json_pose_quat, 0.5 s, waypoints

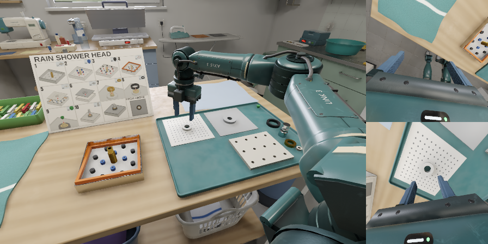R 549 -362 81, 0 0 -100, -90 -43 0, 54. L 480 244 254, 0 0 -100, 0 -100 0, 110. Base. Head -35 36. Camera 101 -50 442, 67 -46 -59, -57 -82 0
{"right": {"position": [0.549, -0.362, 0.081], "rotation": [0.000, 0.847, -0.532, 0.000], "gripper": 0.054}, "left": {"position": [0.480, 0.244, 0.254], "rotation": [0.000, 1.000, 0.001, 0.000], "gripper": 0.110}, "base": [0.000, 0.000, 0.000], "head": [-0.603, 0.626]}

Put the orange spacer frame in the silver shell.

{"right": {"position": [0.551, -0.378, 0.022], "rotation": [-0.004, 0.844, -0.536, 0.001]}, "left": {"position": [0.480, 0.244, 0.253]}}
